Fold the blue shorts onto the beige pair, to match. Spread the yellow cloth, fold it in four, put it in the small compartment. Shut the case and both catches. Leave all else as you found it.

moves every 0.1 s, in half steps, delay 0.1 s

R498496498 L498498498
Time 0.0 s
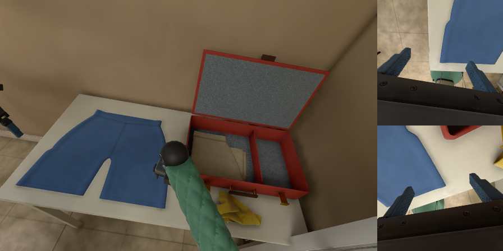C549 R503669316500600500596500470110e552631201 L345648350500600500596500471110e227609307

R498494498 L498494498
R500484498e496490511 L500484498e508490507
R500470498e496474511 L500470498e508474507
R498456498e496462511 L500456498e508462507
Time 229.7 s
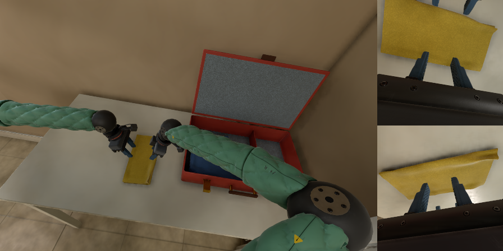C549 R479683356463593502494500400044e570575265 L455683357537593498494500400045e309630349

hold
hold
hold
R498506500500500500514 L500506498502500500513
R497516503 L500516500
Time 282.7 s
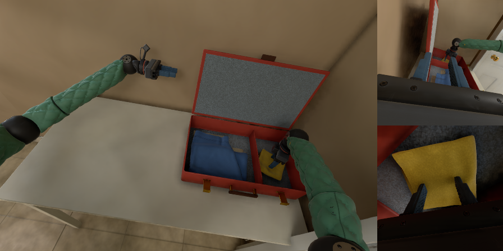C549 R635692358499600499451499413056e586597246 L500613423599500488488488401036e352648351

R498494498
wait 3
R497496497
hold
R497496497
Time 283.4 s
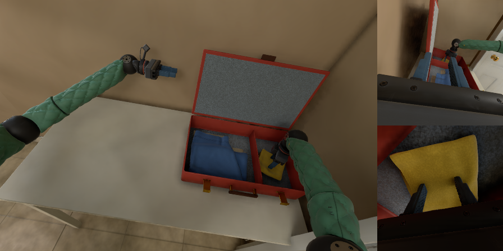C549 R635693358499600500451499413056e586598246 L500613423599500488488488401036e352648351

R498496498
R498498498
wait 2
R497498497
hold
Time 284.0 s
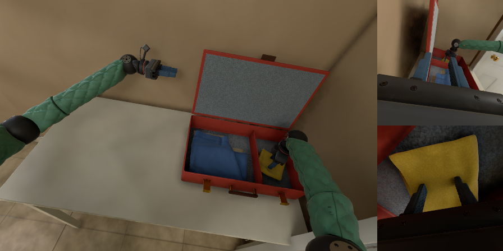C549 R635693358499600500451499413056e586598246 L500613423599500488488488401036e352648351

hold
R498496498
hold
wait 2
R497496497502498500500
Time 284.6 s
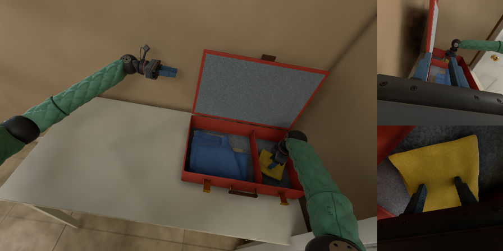C549 R635693358499600500451499413056e586598246 L500613423599500488488488401036e352648351

R497496497502492500500
R498496498500486498500
R496496499500482498500
R496496499500480500500
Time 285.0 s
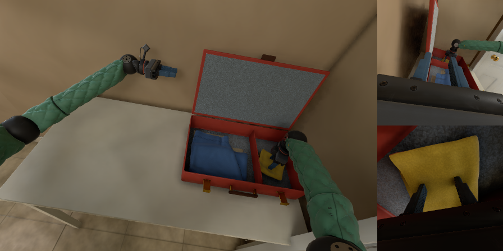C549 R635694358500600500457500410056e586598246 L500613423599500488488488401036e352648351

R497496497500478500500
R496496499500478500500
R495496497500478500500
R495496497500476500500
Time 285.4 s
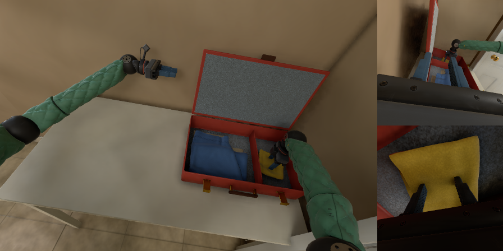C549 R634694358500600500473500404056e586599246 L500613423599500488488488401036e352648351

R495496497500478498500
R496496499502480498500
R498496498502484500500
R498496498500488500500
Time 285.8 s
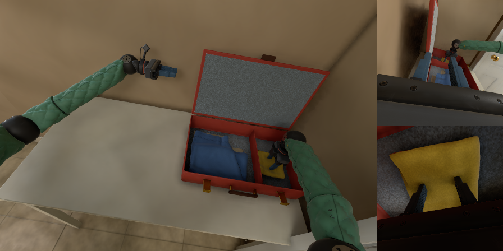C549 R634694358500600501487501401056e586599245 L500613423599500488488488401036e352648351

hold
R496496499
hold
hold
R495474497
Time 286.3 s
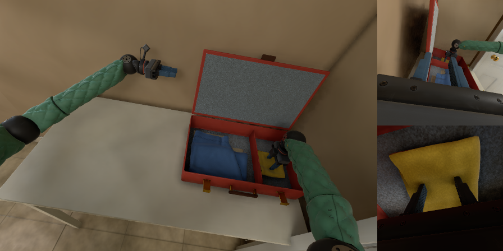C549 R634694358500600500490500400056e586599245 L500613423599500488488488401036e352648351

R496452499
R496436499
R495432497500502500500
R495430495500512500500
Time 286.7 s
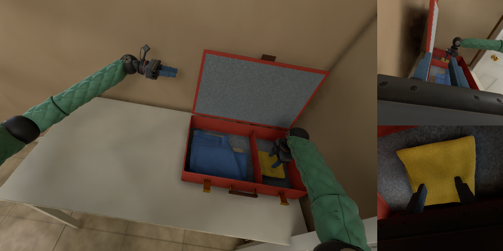C549 R634687359500600500490500400056e587596243 L500613423599500488488488401036e352648351

R493432495500520500500
R490432494500524500500
R488436492498524500500e488480519
R486440491500526500500
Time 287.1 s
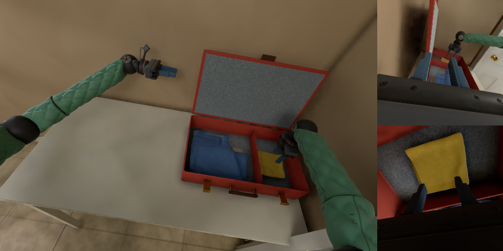C549 R633672358500600500476501403056e588588239 L500613423599500488488488401036e352648351

R484444491500524500500
R485452489500524500500
R485462489500520500500
R487468488500518500500
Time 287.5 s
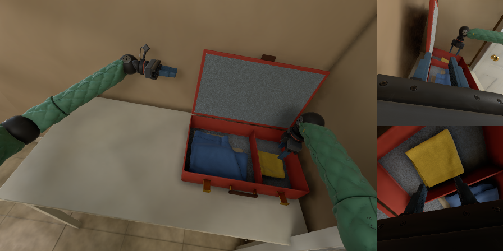C549 R630662356500600500460501408056e589583236 L500613423599500488488488401036e352648351

R488476490500514500500
R490484494500508500500
hold
hold
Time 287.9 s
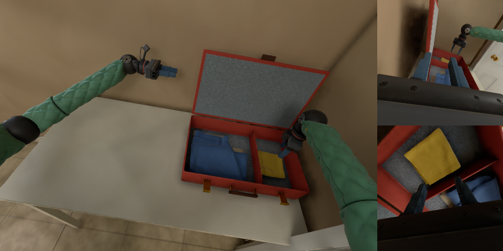C549 R628658355500600501452501412056e589582234 L500613423599500488488488401036e352648351

hold
hold
R489490488504502499492 L498492498500498500500
R481484480507504496500 L498488498
R477480472509504494500 L499482496500496500500
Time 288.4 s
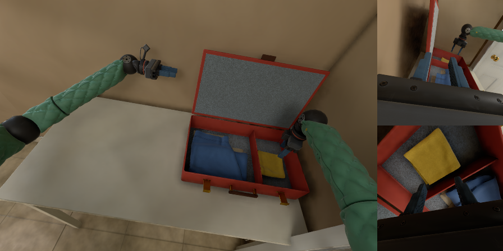C549 R627658354501600502451502413048e591581229 L500613424599500489489488401036e352648351

R475478471511504494492 L501482496498494500500
R474480467511506494500 L502482500498494500500
R474482467512506491492e515518456 L504482501500492502500
R474484465514506491500e516522451 L507480503500492502500
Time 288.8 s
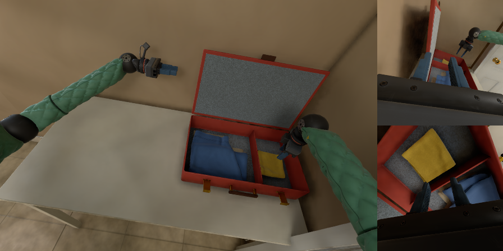C549 R623655349505599509449510415040e593580219 L501610423600501492492487401036e351647351

R475484460514506491492 L507478503498492500500
R474482457514508491500 L509476502498490500500
R474484457516508490492 L508476500498490502500
R476488454516506490500 L511476502500490502500
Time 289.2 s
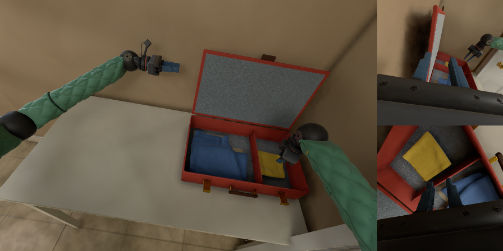C549 R618652340514597520446525420016e598584200 L503606424600502499499486401036e350642353

R477490452516506490493 L513478503500490500500
R481494449518508488500 L517480504498488500500
R484496448517508486497 L518482506497488503500
R484500446519508485500 L520482506498488502500
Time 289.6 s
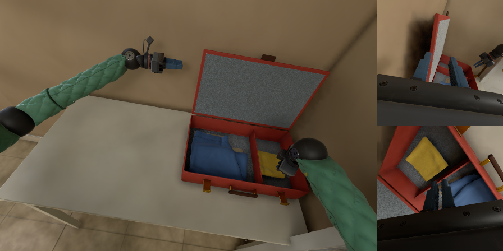C549 R614650331522593530444537426008e599588188 L506603425600503505506486401036e351638354

R484504446517506486500 L520482506500488502500e526470507
R486510446517506484500 L522486505498488502500e526468507
R488512445519508484500 L520484506498488502500e528468506
R488516445519508484500 L522492505498490502500e529470504
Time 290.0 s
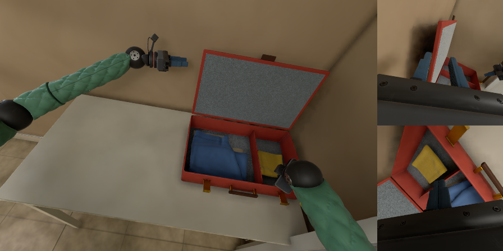C549 R612652320534585540446552434000e599597171 L511600427599504514514485402036e352631355

R490516447517506484500 L522492505498490500500e531472503
R491518451517506484500 L524494505498490500500e535480500
R494520452519508484500 L525494503500492500500e539484500
R495520458517506486500 L525494503e547496498
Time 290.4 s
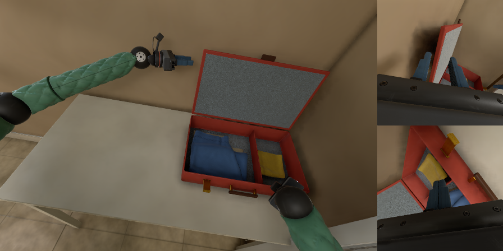C549 R610657308547573549450568446000e596607153 L517599428597506522522483404036e356622357

R495524460515506486500 L526496505e552506495
R498526464513504487500e492522473 L528500504e558512493
R501530467512502489500e492520475 L528498504e558508493
R505534468510502490500e493518479 L528500504e558512491
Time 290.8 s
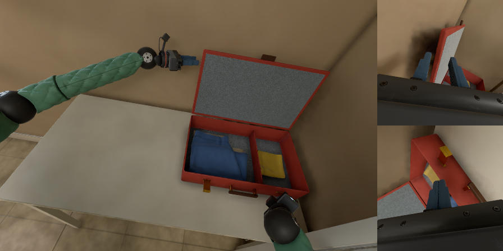C549 R610661301555564554455577455000e594611146 L523599430597506522523484404036e361622356

R506534470510502490500e495512485 L526496505e559512491
R507534474508502490500e496508491 L523498503e553510490
R507532476508502492500 L517498504e549510491
R505522485507502494500 L510498500e539512491
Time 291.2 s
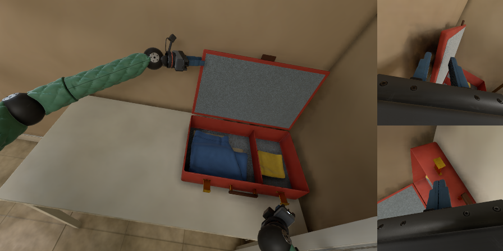C549 R611669295560556557460583461000e591616139 L529599431597506522523484404036e368622355

R502510489 L502498500e532508495
R499504494502500498500 L500494500e527506494
R503504493502500498500 Le530508495
R504502491e499518504 L502496498
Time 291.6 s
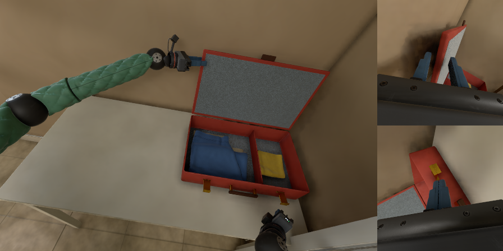C549 R612673293562552559462585464000e590617137 L531600432597506522523484404036e371622355

R504502491502502498500e496538499 L502496498
R499504496e497544503 L502496498
Re502520510
R496498499500498500500 L498496498
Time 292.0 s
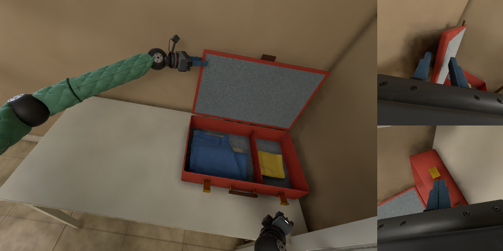C549 R613675292563551559463586465000e588627135 L532600432597506522523484404036e372622355

hold
hold
hold
hold
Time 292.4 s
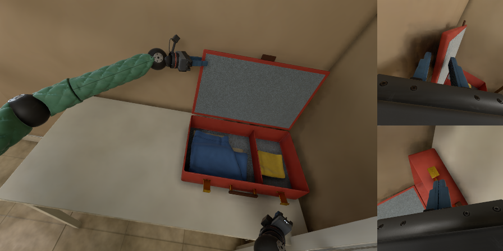C549 R613675292563551559463586465000e588627134 L532600432597506523523484404036e372622355

R498498498
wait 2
R498496500
hold
R498496498
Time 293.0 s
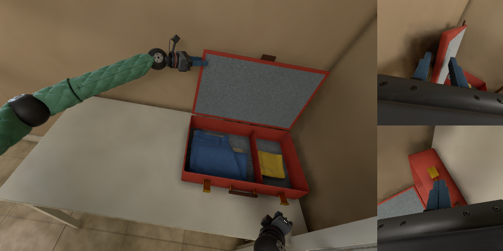C549 R613676292563551559463586465000e588627135 L532600432597506523523484404036e372622355

L497496495500500500492
L495494489502502500500
L497492486504502499500
L497494484504502499496
